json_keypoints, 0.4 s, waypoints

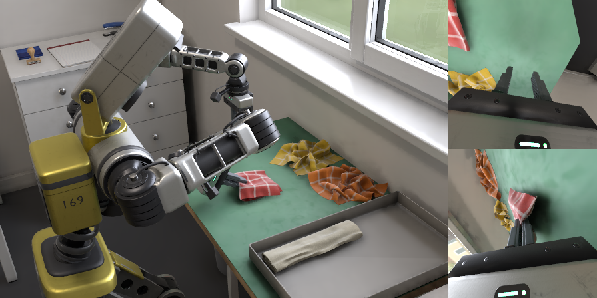R 397 37 39, 85 -1 -53, -53 1 -85, 4. L 499 243 92, 0 0 -100, 1 100 0, 40. Base. Camera -151 -1078 875, 35 79 -50, 90 -44 -5
{"right": {"points": [296.0, 38.2, 103.2, 403.8, 37.4, 49.1, 391.2, 37.5, 29.1]}, "left": {"points": [499.3, 242.9, 212.4, 499.5, 272.6, 92.4, 499.2, 212.8, 92.5]}, "base": [0.0, 0.0, 0.000]}

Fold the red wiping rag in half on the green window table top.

{"right": {"points": [286.4, 38.5, 94.6, 395.4, 37.4, 43.4, 385.5, 37.5, 26.1]}, "left": {"points": [499.3, 243.9, 211.9, 499.7, 272.7, 91.7, 499.4, 212.9, 92.2]}}
